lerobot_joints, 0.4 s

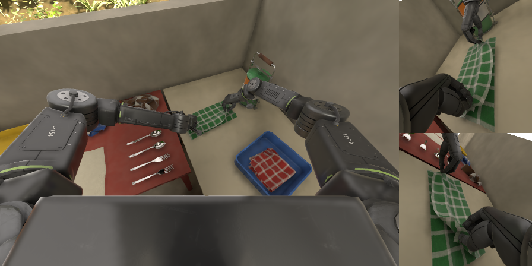R joints 67 29 -90 49 120 -49 -72, 613 -161 844, 0 1 -100, 30 95 1, 0, tips 14 36 102, 19 48 105, 5 46 104, -8 36 47, -18 35 43. L joints 76 27 -114 103 27 -55 89, 491 34 844, 0 0 -100, -96 29 0, 0, tips 14 -39 102, 20 -44 104, 6 -46 105, -9 -36 47, -18 -35 43. Torso joints 781. Base. Head 0 60. Camera 121 -1 1434, 50 0 -87, 0 -100 0
{"right_j1.pos": 67.4, "right_j2.pos": 28.6, "right_j3.pos": -90.4, "right_j4.pos": 48.8, "right_j5.pos": 120.4, "right_j6.pos": -49.4, "right_j7.pos": -71.5, "right_grip.pos": 0, "right_thumb_x.pos": 13.9, "right_thumb_y.pos": 36.0, "right_thumb_z.pos": 102.4, "right_index_x.pos": 19.3, "right_index_y.pos": 47.9, "right_index_z.pos": 104.6, "right_middle_x.pos": 5.5, "right_middle_y.pos": 46.0, "right_middle_z.pos": 104.0, "right_ring_x.pos": -8.4, "right_ring_y.pos": 35.7, "right_ring_z.pos": 46.9, "right_little_x.pos": -18.2, "right_little_y.pos": 34.7, "right_little_z.pos": 42.6, "left_j1.pos": 75.7, "left_j2.pos": 27.3, "left_j3.pos": -114.3, "left_j4.pos": 103.0, "left_j5.pos": 26.5, "left_j6.pos": -55.4, "left_j7.pos": 88.5, "left_grip.pos": 0, "left_thumb_x.pos": 14.5, "left_thumb_y.pos": -38.6, "left_thumb_z.pos": 102.2, "left_index_x.pos": 20.1, "left_index_y.pos": -44.2, "left_index_z.pos": 104.3, "left_middle_x.pos": 5.9, "left_middle_y.pos": -45.8, "left_middle_z.pos": 104.7, "left_ring_x.pos": -8.9, "left_ring_y.pos": -35.8, "left_ring_z.pos": 47.0, "left_little_x.pos": -18.2, "left_little_y.pos": -34.8, "left_little_z.pos": 42.5, "t1.pos": 781.2, "forward.pos": 0.0, "left.pos": 0.0, "turn_left.pos": 0.0, "pan.pos": 0.0, "tilt.pos": 59.9}

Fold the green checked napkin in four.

{"right_j1.pos": 65.4, "right_j2.pos": 26.7, "right_j3.pos": -89.3, "right_j4.pos": 45.1, "right_j5.pos": 120.9, "right_j6.pos": -49.5, "right_j7.pos": -74.4, "right_grip.pos": 0, "right_thumb_x.pos": 14.5, "right_thumb_y.pos": 47.2, "right_thumb_z.pos": 97.7, "right_index_x.pos": 18.1, "right_index_y.pos": 40.2, "right_index_z.pos": 101.7, "right_middle_x.pos": 4.9, "right_middle_y.pos": 40.1, "right_middle_z.pos": 101.0, "right_ring_x.pos": -8.9, "right_ring_y.pos": 35.1, "right_ring_z.pos": 47.4, "right_little_x.pos": -17.6, "right_little_y.pos": 34.0, "right_little_z.pos": 43.1, "left_j1.pos": 73.7, "left_j2.pos": 26.6, "left_j3.pos": -114.9, "left_j4.pos": 101.0, "left_j5.pos": 24.4, "left_j6.pos": -54.4, "left_j7.pos": 89.4, "left_grip.pos": 0, "left_thumb_x.pos": 14.4, "left_thumb_y.pos": -49.5, "left_thumb_z.pos": 97.1, "left_index_x.pos": 18.3, "left_index_y.pos": -39.5, "left_index_z.pos": 101.8, "left_middle_x.pos": 4.9, "left_middle_y.pos": -39.4, "left_middle_z.pos": 101.1, "left_ring_x.pos": -9.1, "left_ring_y.pos": -36.0, "left_ring_z.pos": 46.7, "left_little_x.pos": -17.6, "left_little_y.pos": -34.0, "left_little_z.pos": 43.2, "t1.pos": 781.8, "forward.pos": 0.0, "left.pos": 0.0, "turn_left.pos": 0.0, "pan.pos": 0.1, "tilt.pos": 59.9}
